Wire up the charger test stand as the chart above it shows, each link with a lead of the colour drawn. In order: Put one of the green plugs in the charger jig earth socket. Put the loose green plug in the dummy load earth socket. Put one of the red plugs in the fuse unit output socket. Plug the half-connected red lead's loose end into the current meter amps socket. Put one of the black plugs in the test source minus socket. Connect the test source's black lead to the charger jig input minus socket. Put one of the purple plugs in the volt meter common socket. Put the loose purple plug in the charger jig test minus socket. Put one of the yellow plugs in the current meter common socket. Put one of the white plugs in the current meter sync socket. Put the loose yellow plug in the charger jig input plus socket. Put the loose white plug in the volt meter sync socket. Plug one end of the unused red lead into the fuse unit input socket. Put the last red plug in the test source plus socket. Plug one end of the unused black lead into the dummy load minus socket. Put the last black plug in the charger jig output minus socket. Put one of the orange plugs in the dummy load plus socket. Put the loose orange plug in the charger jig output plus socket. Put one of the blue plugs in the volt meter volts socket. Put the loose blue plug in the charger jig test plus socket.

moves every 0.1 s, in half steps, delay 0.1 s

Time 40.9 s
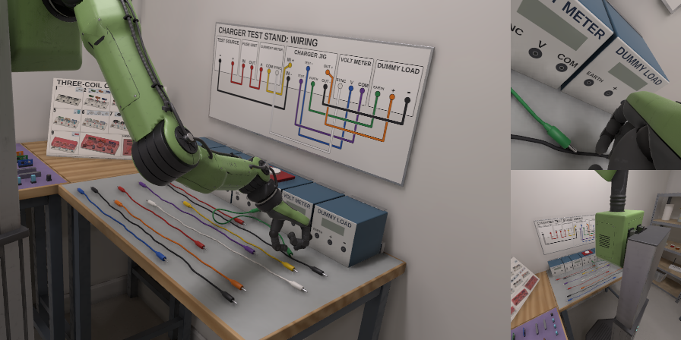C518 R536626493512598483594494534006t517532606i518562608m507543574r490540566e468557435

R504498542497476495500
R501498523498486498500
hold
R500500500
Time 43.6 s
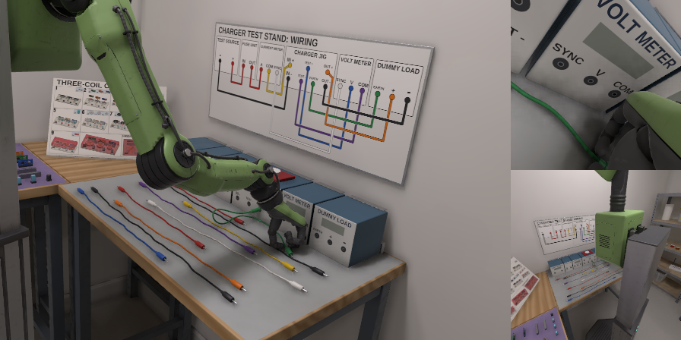C518 R535634506502598480595504531001t517535606i518559608m507543574r490540566e466565451

hold
Rt500497500i500496500
Ri500496500
Rt501499500i500500501
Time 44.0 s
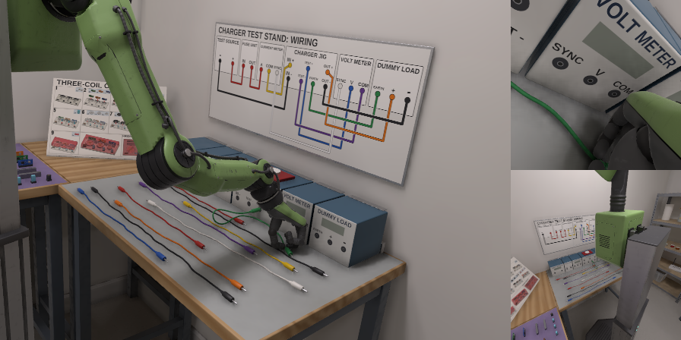C518 R535635506502598480595504531000t517535606i519555607m507543574r490540566e466565451

Rt501503499i501498499m500500499r500500499
Rt501507497i501496497m500500497r500500497
Rt501508496i501494496
R500502500i501494497m500500497r500500497
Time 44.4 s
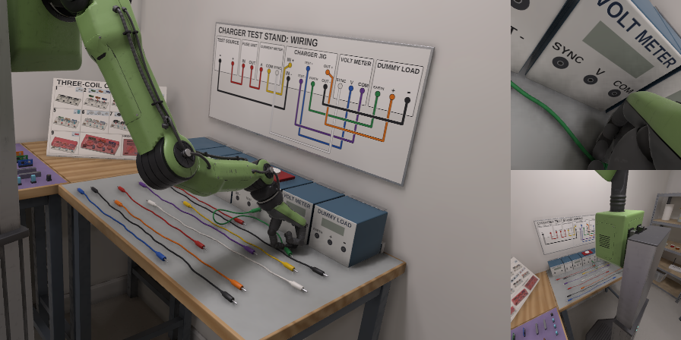C518 R535635505502598480595504531000t518537605i519553606m507543572r490540564e466565451

R496498507m500500497r500500497
R493490525t500506498m500500497
R488478518498498502500t500504499i500496499m500500497r500500497
R484466487490498500500t500503499i500498499m500500497r500501497
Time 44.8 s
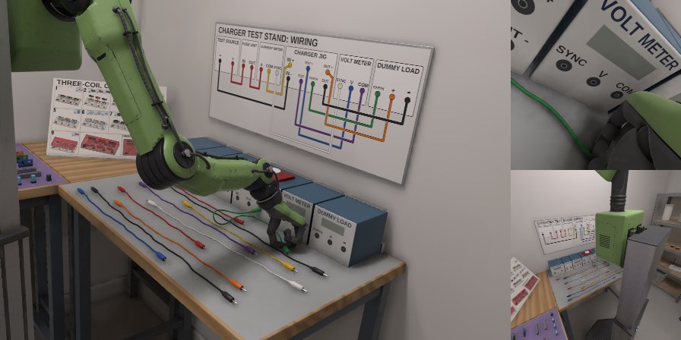C518 R534634508501598480595505531000t518538605i520553607m507543569r490540561e466566453

R478466440482498498500t500502499i500497499m500500497
R475472403474496497500t500503499m500501498r500501499
R469480381470494498500r500501499
R466480379467492499500t500504499i501496498m500501499
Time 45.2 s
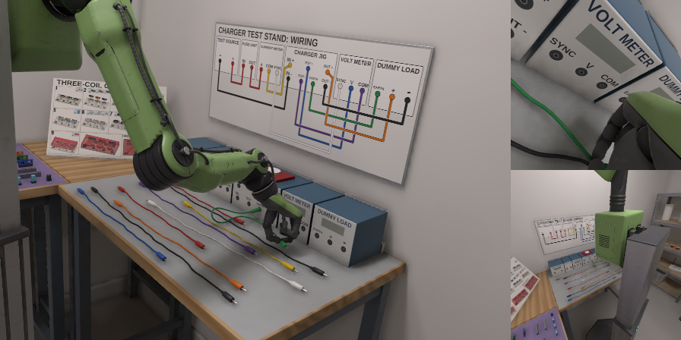C518 R530627494503594467594508533000t518537606i519553608m507544565r490541558e466560438

R459476381465492499500t500505498i501495497m500501498r500501498
R455470384463490501500t500506497i501494497
R451462394463486502500t501507497i501493496r500501499
R446454407465480503500
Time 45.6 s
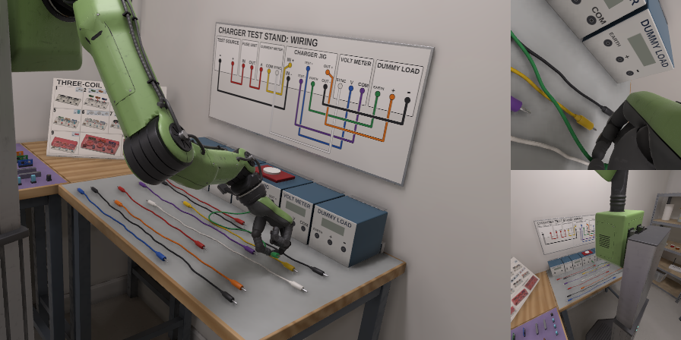C518 R521621469507584445592516536000t518538606i519553608m507545564r490542556e467547421

R468462459482486500500t501508496i502492495m500500499
R509486537509498498500
R541506598529508496500
R552512621536512495500t499505498i496496498r500500499
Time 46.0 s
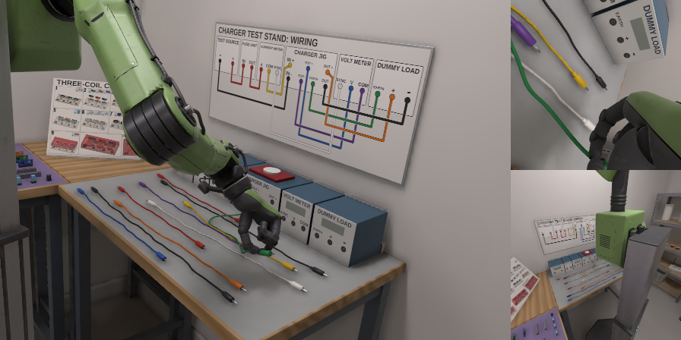C518 R518615466511581442589517541000t520538606i525551608m507545563r490543556e469545420

R550510623537510498500t498506497i495496497
R547506620537510498500t499507496i497494496
R541504617535510499500t501508496i501492495
R536502612533508501500
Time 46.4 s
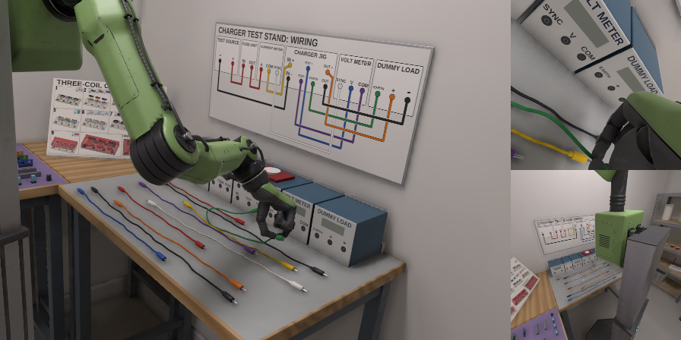C518 R528618491509593463593506537000t518538606i520552608m507545563r490543555e468558437

R527508597526508503500
R517516575519510506500i495495496
R506518548511508506500t498506497i495496497
Rt499504498i497497498r500500501
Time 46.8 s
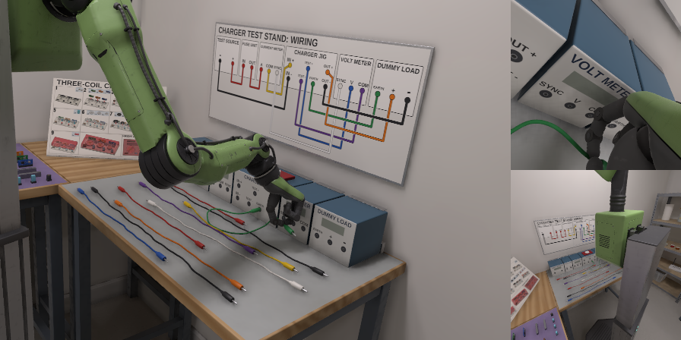C518 R533621510504597478595503531000t518539606i521552608m507545563r490543555e468564452

R499502504502500500500m500500501
Rm500500502r500499502
hold
hold
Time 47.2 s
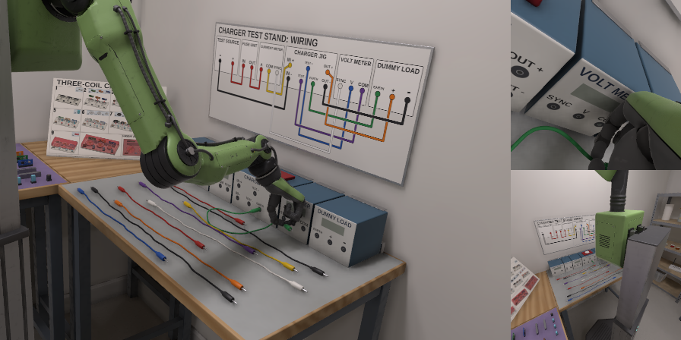C518 R533621512503598479595503530000t518538606i520552608m507545564r490542557e468564452

R498500498492490500500
R497500495481480502500
R493500494473470503500
R493502494467462503500
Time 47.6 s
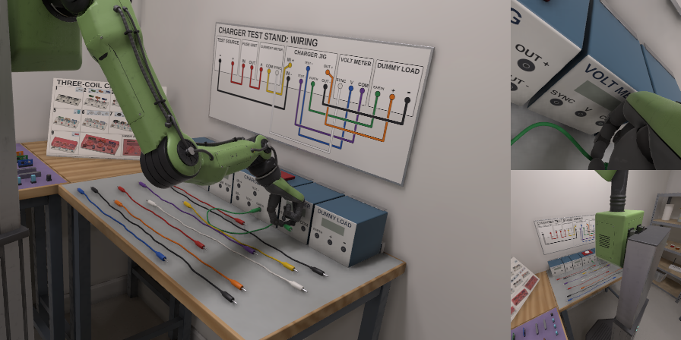C518 R533621511505596472592507539000t518538606i520552608m507545565r490542557e468565453

R491502492464456505500
R494500491462454506500
R494500491462454506500
R496502489461454508500
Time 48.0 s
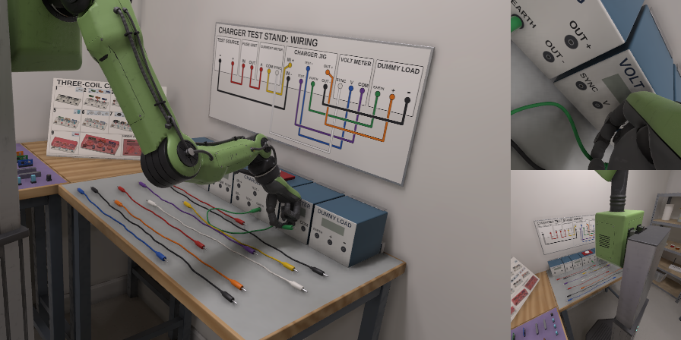C518 R532621508513586451576523561000t518538606i520552608m507545565r490542557e467565456

R496502489461454508500
R496500489463454511500
R498500489463454511500
R499502487463454513500
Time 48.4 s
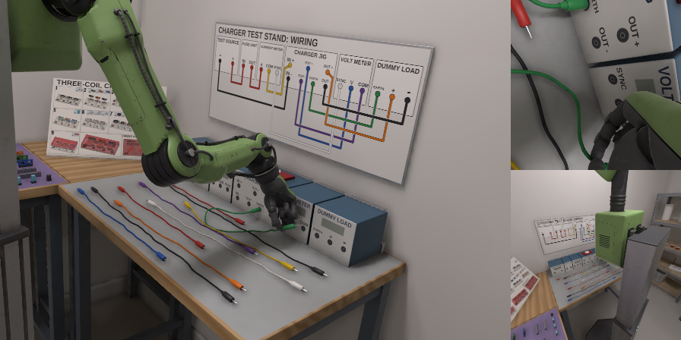C518 R531621505527572436551545573000t518538606i520552608m507545565r490542557e467566459

R501502486463454513500
R503500484463454513500
R508498483462454515500
R508498479462456515500
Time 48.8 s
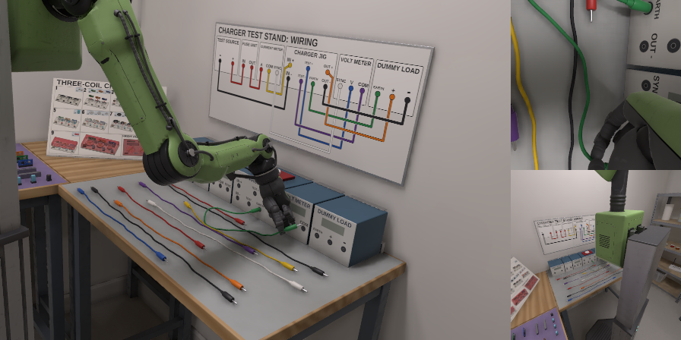C518 R533621502543558431522568570000t518538606i520552608m507545565r490542557e467566462

R511498478464456517500
R515496477464456517500
R521498480463458519500
R524502481467460520500
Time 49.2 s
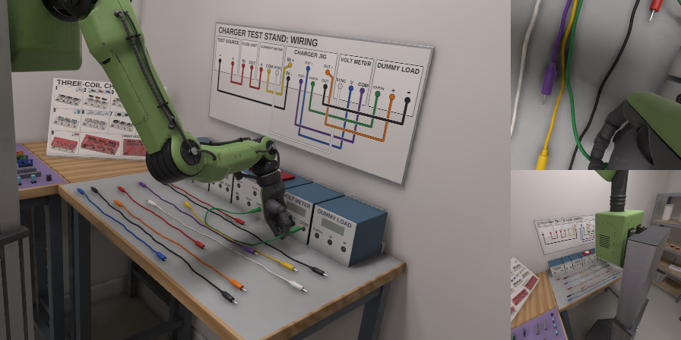C518 R536620498558546433493585553000t518538606i520552608m507545565r490542557e469566464

R528512492474464519500
R533522501482472517500
R530524512491482512500
R523518517i500495497
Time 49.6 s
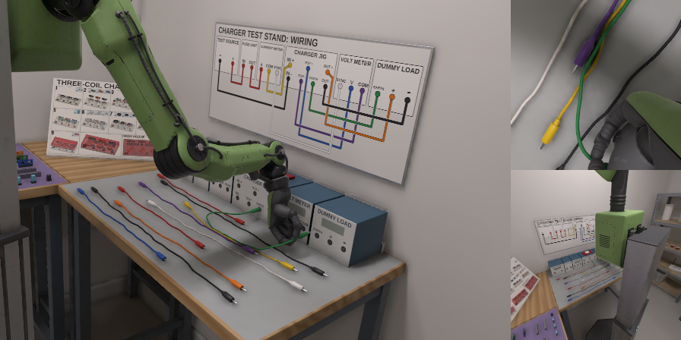C518 R542623497567543440472590533000t518538606i520552608m507545565r490542557e472564470

R514510513
Ri500496497
R500500502500498500500
hold
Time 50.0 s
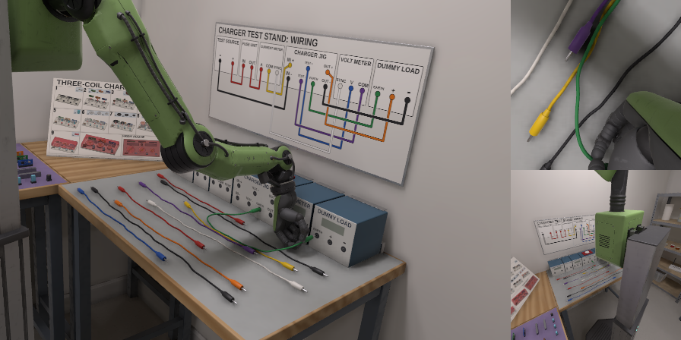C518 R545625499568544441470590533000t518538606i520552608m507545565r490542557e473564473

R500500502500500500500
hold
hold
R500498500497506504500
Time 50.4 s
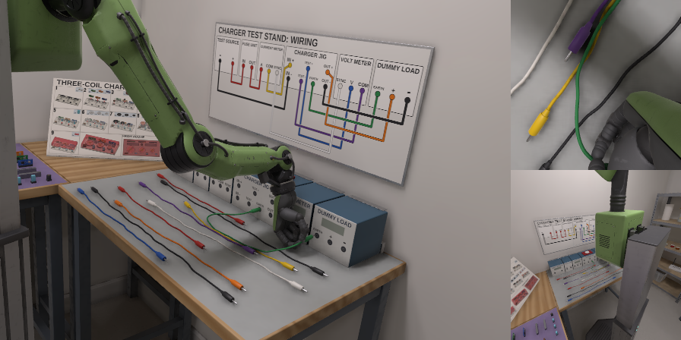C518 R545625499568544441470589533000t518538606i520553608m507545565r490542557e473564473

R500498502494510509500
R501498504494508507500
R503500505497504504500
R505500505
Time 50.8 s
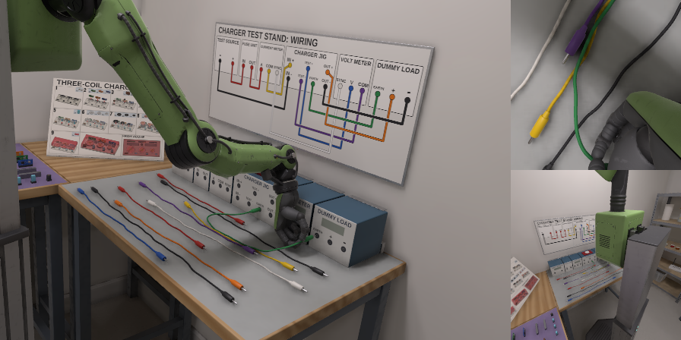C518 R545625499563546437467589532000t518538606i520553608m507545565r490542557e475562477

R507498506502500500500
R505500505
R505500507
hold
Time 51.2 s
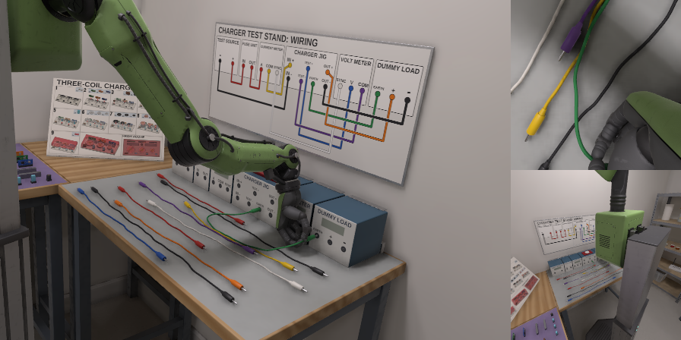C518 R546625500562546437467589533000t517538606i520553608m507545565r490542557e476561479

hold
hold
R507500506503490495500m500499501r500500501
R510500510508478489500
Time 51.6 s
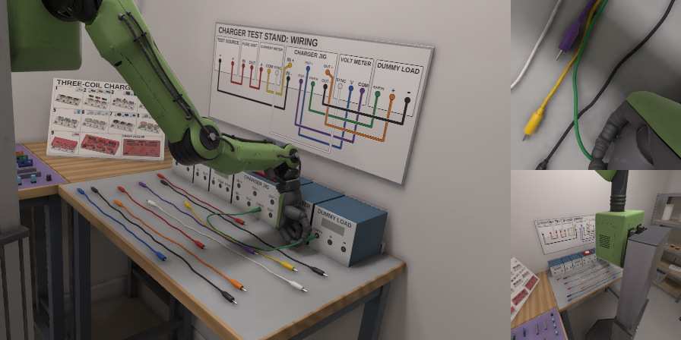C518 R547625501564546439467589533000t518538606i520553608m507545565r490542558e475562478

R512498513509472486500
R510498510509470486500
R510496510507468485500
R514496513507470485500t500505498i501494497
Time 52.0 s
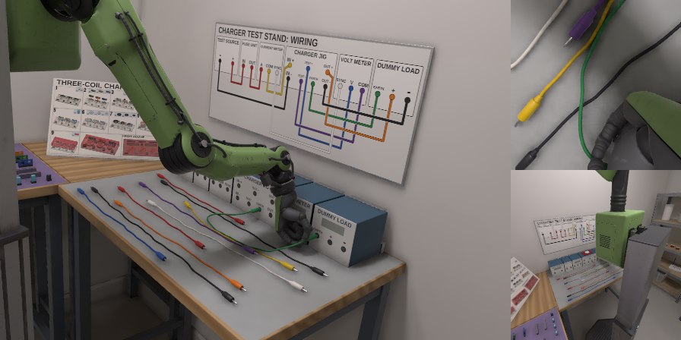C518 R548625502579542456469590531000t519538606i520553608m507544565r490542558e471565469

R519494518506480491500
R522492521t499506497i500493496
R524492523t499507497r500500499
R522494523i501491495m500500499
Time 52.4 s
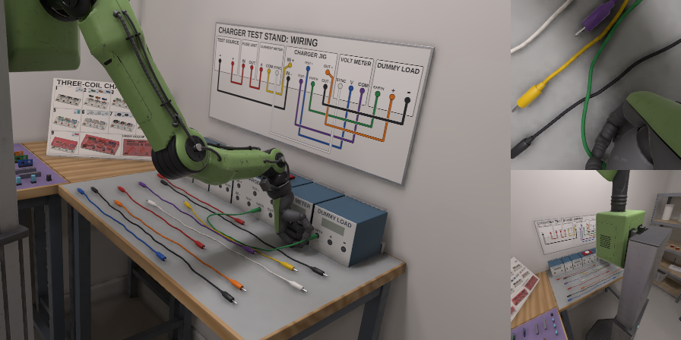C518 R550624504584540463470590530000t520538606i519554609m507544565r490542558e471565467

Rt498508496r500501499
Rm500501498r500501499
R507496508
R498498500
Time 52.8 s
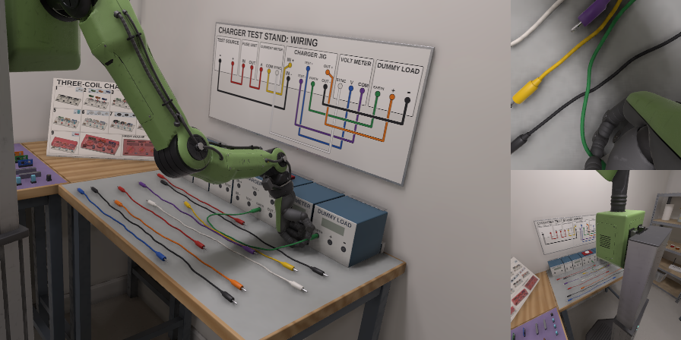C518 R550624504584540463470590530000t521538606i522554609m507545564r490543557e471565468

R496498499500500498500
hold
R500498502
hold
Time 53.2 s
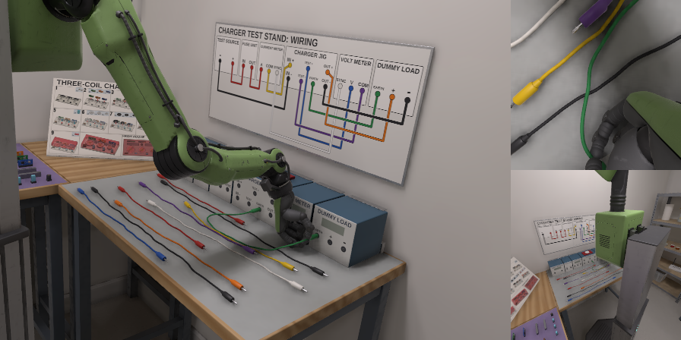C518 R550624504584540464470591530000t520538607i522553609m507545563r490543557e471565466

R500498502m500500499r500500499
Rt498505497i499495496m500499502r500499501
Rt498499499i498502498m500500506r500498506
Rt497494501i497508499m499499510
Rt498493501i498509499m499499508r500499506
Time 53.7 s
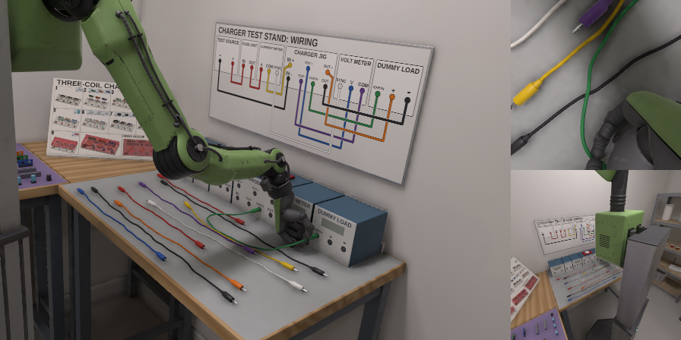C518 R550624504584540464470591530000t519537606i520555608m507544567r490541560e471565466

R500500502t499495500i498507500m500499505r500499505
Ri499503500m500500502
hold
R496498499
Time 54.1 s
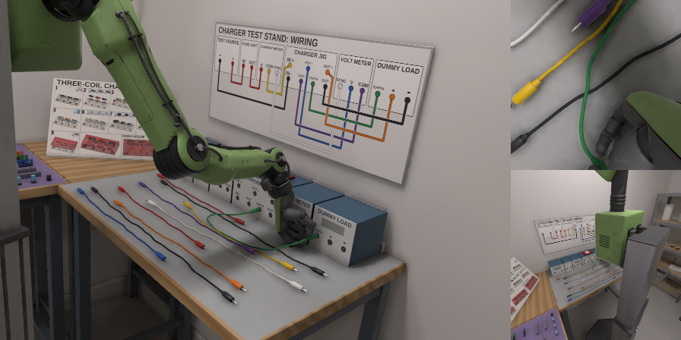C518 R550624504584540464470591530007t518532606i518563607m506543574r490540566e471565466

R477482503i500499500
R458464504504504499500
R448462495516514493500
R450474486527524487500
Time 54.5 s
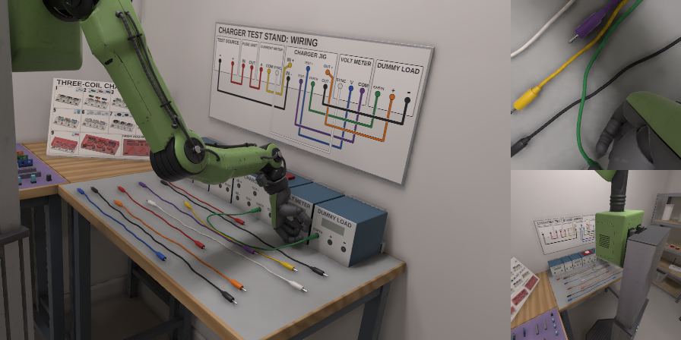C518 R544620505584540463472590533007t518531606i518562608m506543574r490540566e468566461

R459490490537530487500
R473502501545532489500
R485504511549532490500
R490500518551532492500
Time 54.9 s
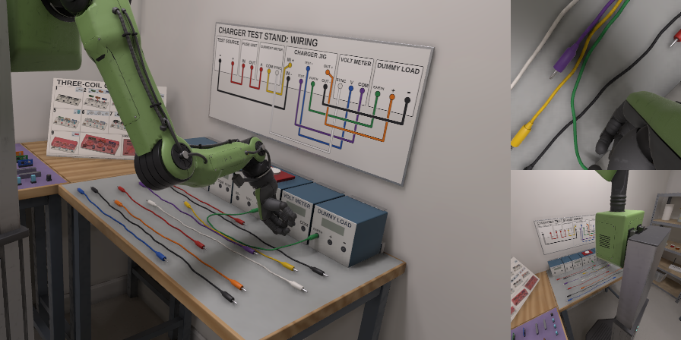C518 R536618503579544457489579561007t518531606i518562608m506543574r490540566e464566451

R492494521550530494500
R494490519552530496500
R495490515551528498500
R494494511549526500500
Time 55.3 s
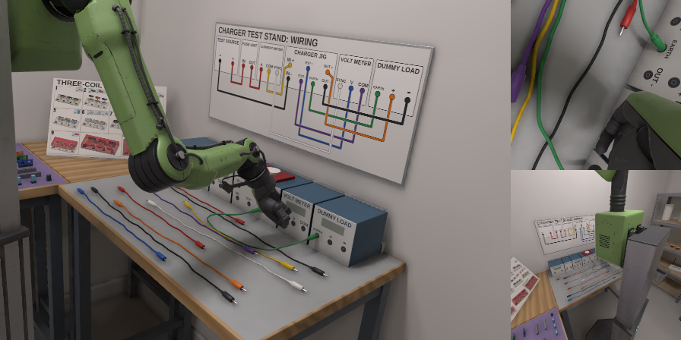C518 R535617507572556459508552585007t518531606i518562608m506543574r490540566e464564445

R492496509544522503500
R492496507536518503500
R495498503522510503500
R498500502508504502500
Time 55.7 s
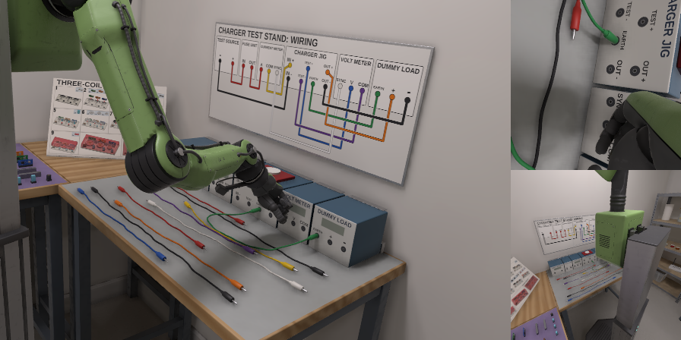C518 R533617509565568467521526594007t518531606i518562608m506543574r490540566e464562440

hold
hold
B500500499
B497500491
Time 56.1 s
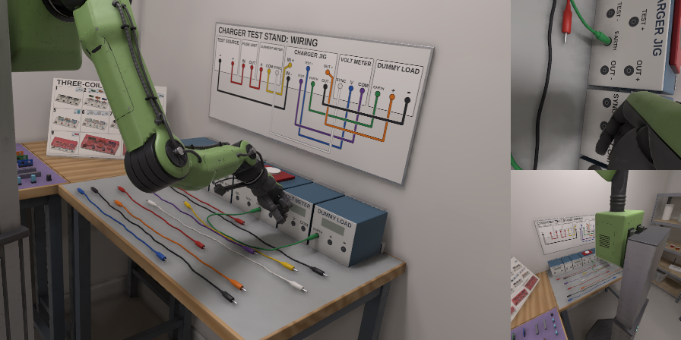C518 R533617509565569467521525594007t518531606i518562608m506543574r490540566e464562440

B493500476
R499500496 B487500459
B483501444
R497498493 B480501433
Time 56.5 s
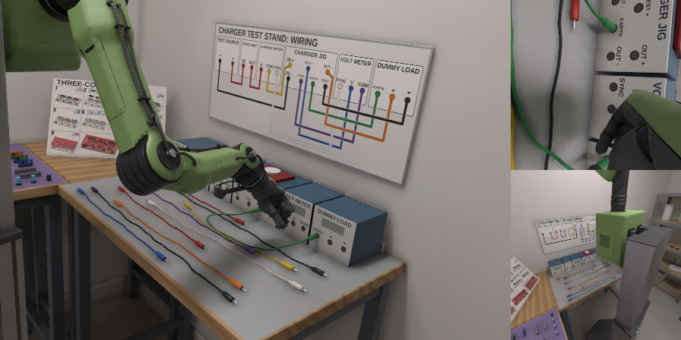C518 R533617495562569462529525592007t518531606i518562608m506543574r490540566e457562428

R499498496 B478501427
B478502428
B479501430
B482501439
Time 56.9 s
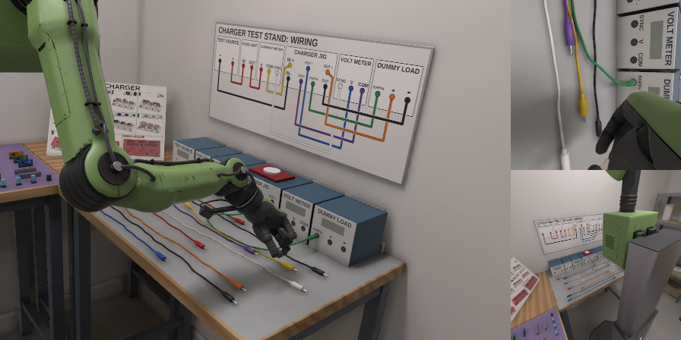C518 R527617455553569450547525585007t518531606i518562608m506543574r490540566e440562406

B485501451
B489501466
R501500504 B495500484
R503500507 B499500500
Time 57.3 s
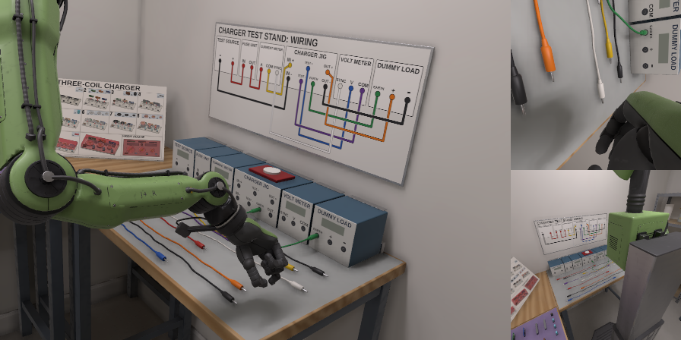C518 R520617432546569444557525578007t518531606i518562608m506543574r490540566e429562396

B500500511
R504500503 B500500520
B500500529
R498498500 B500500537
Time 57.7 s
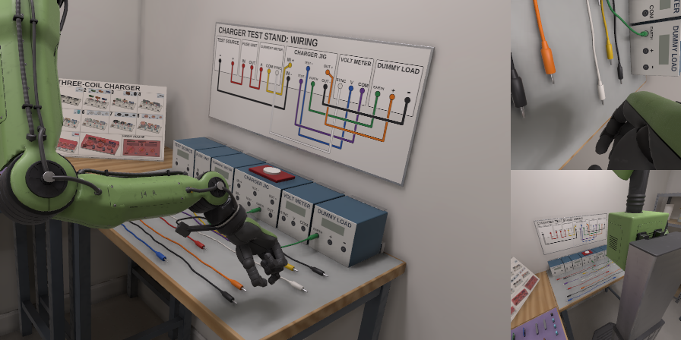C518 R521617438548569446555525580007t518531606i518562608m506543574r490540566e432562400

B500500544
R501500504 B500500552
B500500559
B500500565
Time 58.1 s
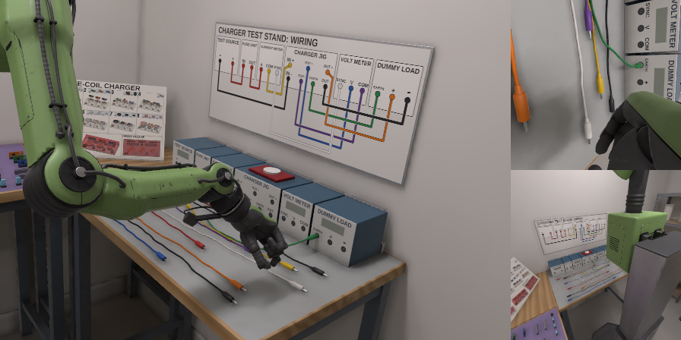C518 R524617459555569453543525587007t518531606i518562608m506543574r490540566e441562410

B500500570
R500500502 B500500576
B500500580
B500500583
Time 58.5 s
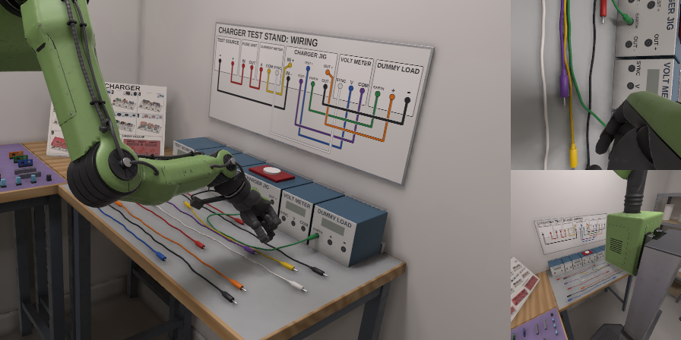C518 R522617491563569465525525594007t518531606i518562608m506543574r490540566e451562426

B500500585
R498498502 B500500588
B500500589
B500500588
